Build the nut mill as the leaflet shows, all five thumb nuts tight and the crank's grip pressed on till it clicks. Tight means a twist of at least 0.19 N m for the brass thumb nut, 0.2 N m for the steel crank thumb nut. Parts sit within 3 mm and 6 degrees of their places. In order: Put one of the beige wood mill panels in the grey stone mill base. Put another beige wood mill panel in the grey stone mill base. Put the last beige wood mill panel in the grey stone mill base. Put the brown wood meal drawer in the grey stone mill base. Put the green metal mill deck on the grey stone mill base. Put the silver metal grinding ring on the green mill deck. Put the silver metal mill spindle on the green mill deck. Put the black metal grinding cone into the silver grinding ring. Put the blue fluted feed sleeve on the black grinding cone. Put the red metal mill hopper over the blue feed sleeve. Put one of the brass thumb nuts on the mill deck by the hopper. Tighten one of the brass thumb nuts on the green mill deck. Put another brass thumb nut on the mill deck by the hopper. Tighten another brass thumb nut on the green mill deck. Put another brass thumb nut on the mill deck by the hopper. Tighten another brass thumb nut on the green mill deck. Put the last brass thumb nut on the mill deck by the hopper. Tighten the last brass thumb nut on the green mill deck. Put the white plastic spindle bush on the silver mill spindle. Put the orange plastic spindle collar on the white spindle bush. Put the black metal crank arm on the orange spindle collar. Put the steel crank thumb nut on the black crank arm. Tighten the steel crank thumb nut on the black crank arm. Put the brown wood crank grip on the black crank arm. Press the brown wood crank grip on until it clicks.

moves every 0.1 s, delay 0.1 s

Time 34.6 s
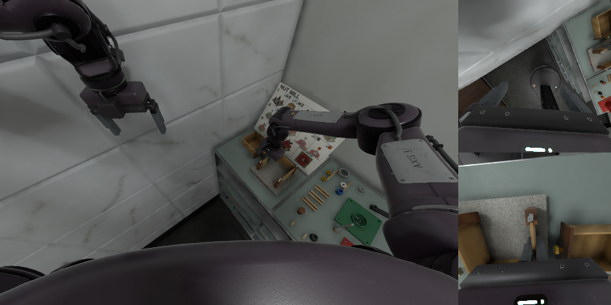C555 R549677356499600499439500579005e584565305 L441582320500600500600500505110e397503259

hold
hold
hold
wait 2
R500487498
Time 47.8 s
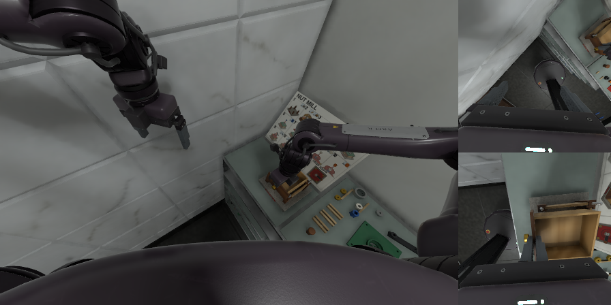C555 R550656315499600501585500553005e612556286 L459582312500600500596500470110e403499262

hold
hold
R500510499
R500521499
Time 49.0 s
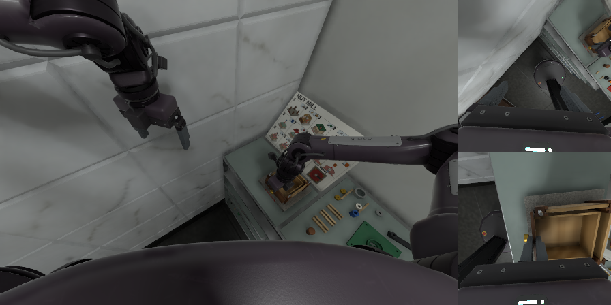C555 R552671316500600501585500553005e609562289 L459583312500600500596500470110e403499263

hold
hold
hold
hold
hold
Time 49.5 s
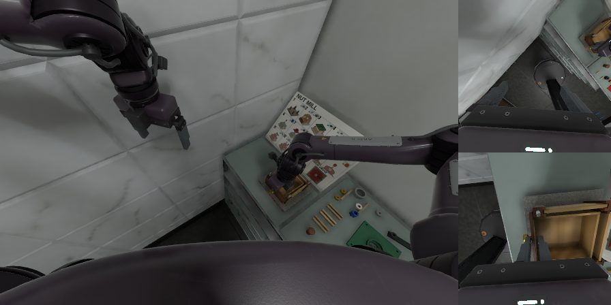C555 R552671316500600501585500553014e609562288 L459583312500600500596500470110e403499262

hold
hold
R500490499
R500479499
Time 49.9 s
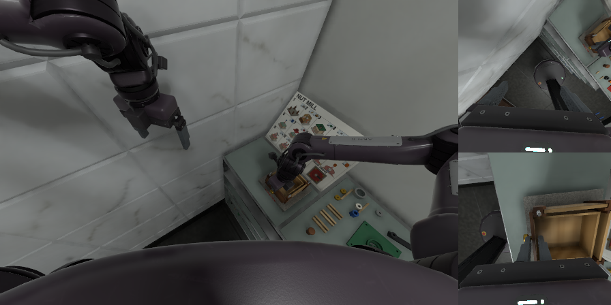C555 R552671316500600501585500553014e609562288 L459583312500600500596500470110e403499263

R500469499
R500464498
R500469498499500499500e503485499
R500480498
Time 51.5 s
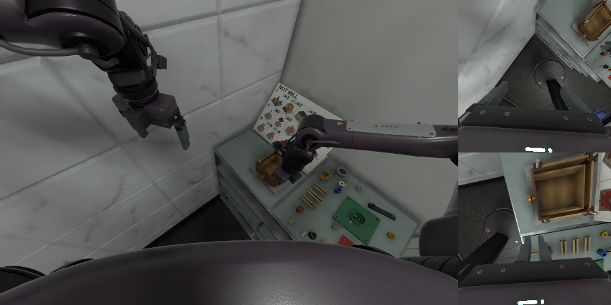C554 R552653318500600502585499553014e612555290 L459581313500600501595501470110e402500267

hold
hold
hold
hold
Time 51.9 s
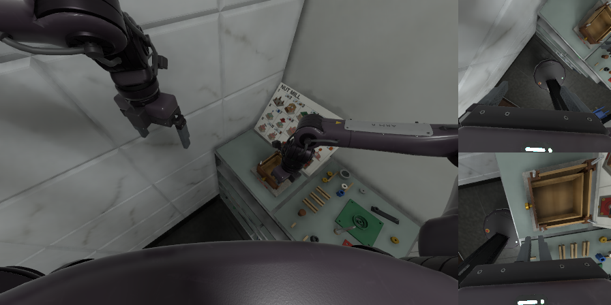C555 R553654315500600500585500553014e612554283 L459583312500600499596500470110e403499260

hold
hold
hold
R510501498500497500540 L499501503
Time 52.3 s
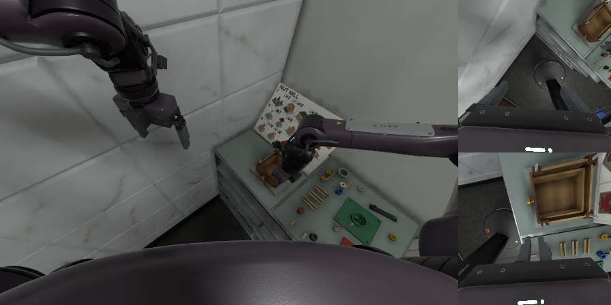C555 R553654317500600501585500553014e612554287 L459582313500600500596500470110e403499264

R523501491500494500540
R539502484500490500540
R550503480500487500540
R555504479500486500540
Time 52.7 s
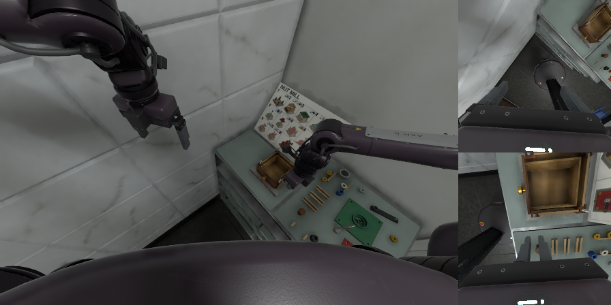C555 R565655311500600500578500563022e619554276 L459582312500600500596500470110e403499262

R556505480500485500540
R556507481500485500530
R556508481500485499500
R555508480500484499500
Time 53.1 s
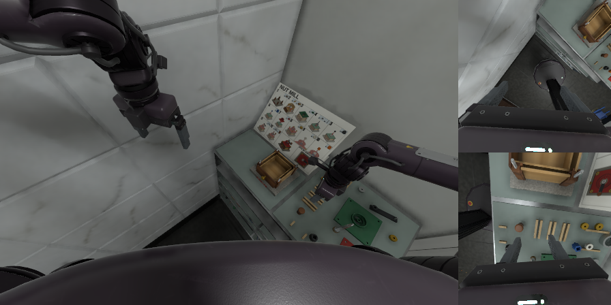C555 R590658304500600500562500578064e629555253 L459582312500600500596500470110e402499263

R555509480500484500500
R555513479500485500500
R554517480500486499500e499502476 L499499498
R550522482500486499500e498503486
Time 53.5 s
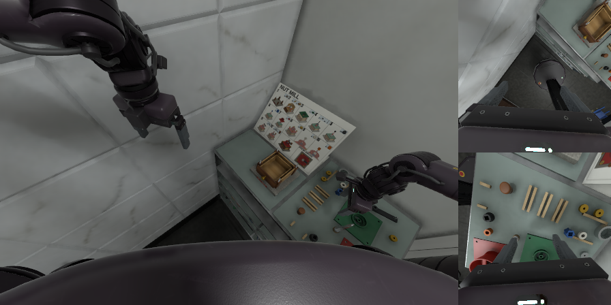C555 R615663295500600500542500591074e631555235 L459582312500600500596500470110e402499263

R546525484500487500500
R540524487500489500500
R532520488500491499500
R521513492501494499500
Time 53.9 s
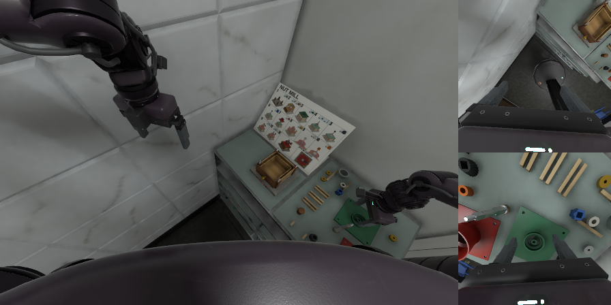C555 R634674289499600499525501597074e631556232 L459582313500600500596500470110e402499263

R512507493501496499500
R506503497
R501501498500500500500
R499499499
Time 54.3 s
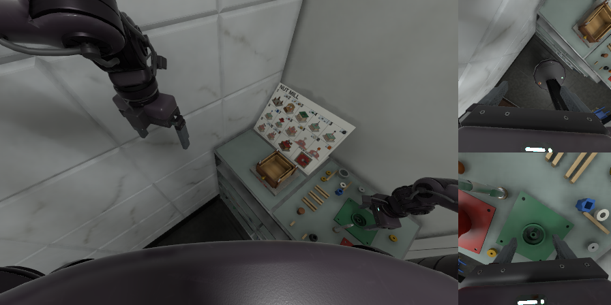C555 R639677287500600500520500598074e631556234 L459582312500600500596500470110e402499263

hold
hold
hold
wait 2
R499508498
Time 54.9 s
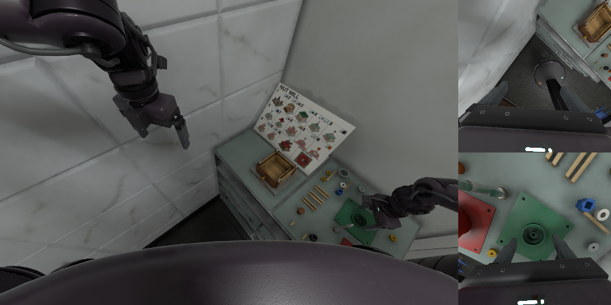C555 R639677287500600500521500598074e631556234 L459582312500600500596500470110e402499263

R498516497
R498516497
R499512498
R500506499
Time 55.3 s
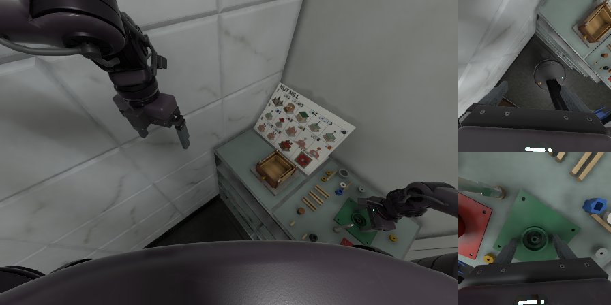C555 R639684286500600500521500598074e631556238 L459582313500600500596500470110e402499263

hold
hold
R499498499500500500460
R499498499500500500460
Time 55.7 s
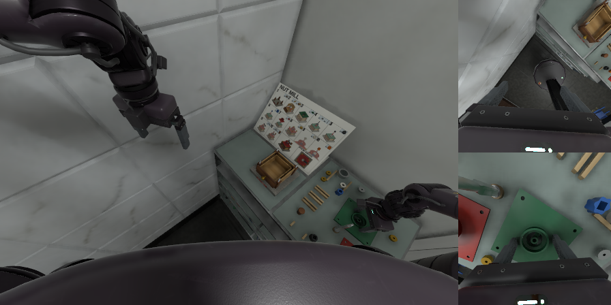C555 R639685286500600500521500598074e631557240 L459582312500600500596500470110e402499263

R499499499500500500460
hold
R499499499
R499499499500500499460
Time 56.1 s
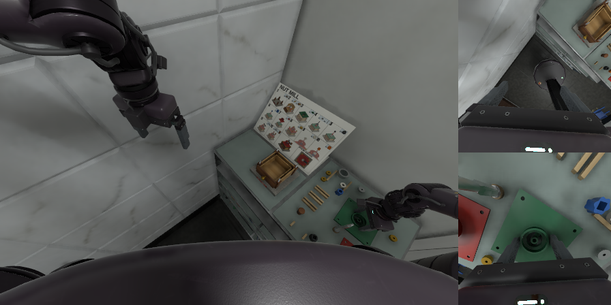C555 R639685286500600499521501598058e631557239 L459582312500600500596500470110e402499263

R499499500501500499490
R499499500501500500490
R499499499500500500490
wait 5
R498488500
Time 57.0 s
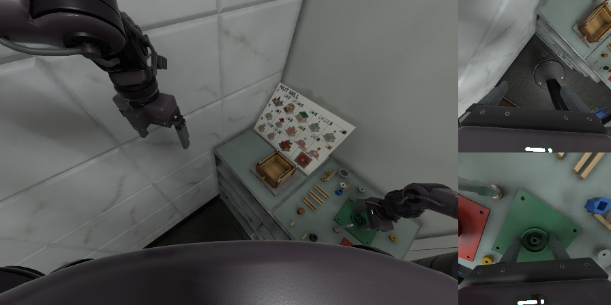C555 R639685286500600500521500598058e631557239 L459582313500600500596500470110e402499263

R496476503
R490468514501501500500
R481465524
R473468534500501500500
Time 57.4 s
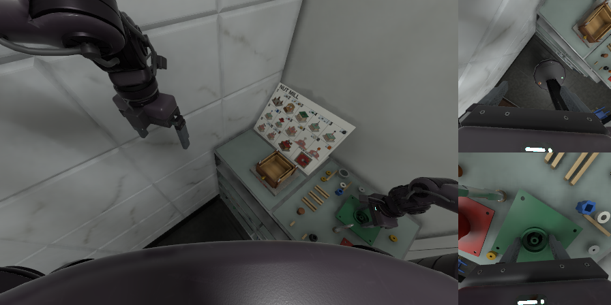C555 R637677289500600500521500598058e631556234 L459582312500600500596500470110e402499263

R466472541
R464475542500501500500
R463476540500502500500
R464477535
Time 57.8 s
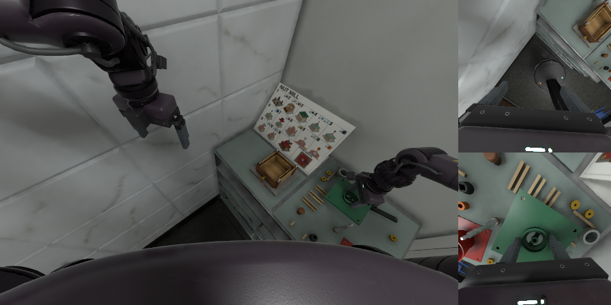C555 R624665306500600500523500597058e631556243 L459582313500600500596500470110e402499263

R463478532500501500500
R459478531
R455478531501501500500
R452481531501501500500e484494542 Le501500502
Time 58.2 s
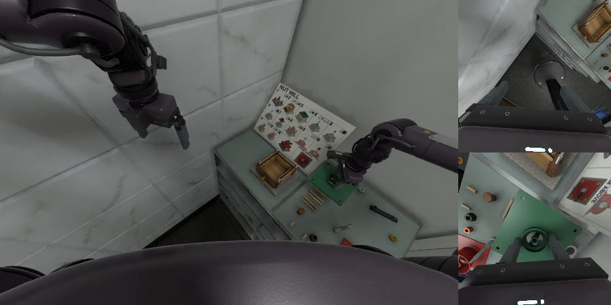C555 R608656321500600499525501597058e628555257 L459582312500600500596500470110e402499262

R450486530500501500500
R448492528500502500500
R446497524
R446500521500501500500
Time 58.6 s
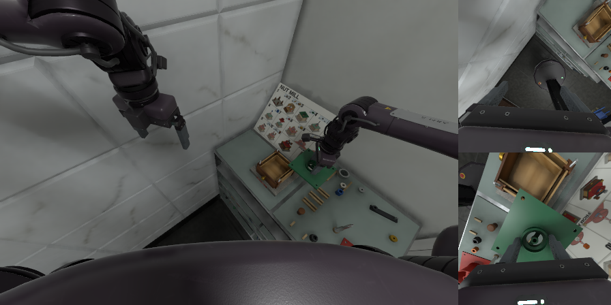C555 R586651334501600499527501596058e620553275 L459582312500600500596500470110e402499262

R446501518500501500500e467502539
R453503515e469502531
R464504511501501500500e474505525
R479507505e483506515
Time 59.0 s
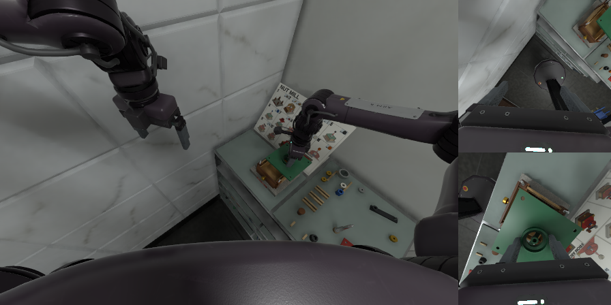C555 R564652343501600499529501596058e607555290 L459582312500600500596500470110e403499262

R492508501e491505507
R500505499
R501501498
R500499498
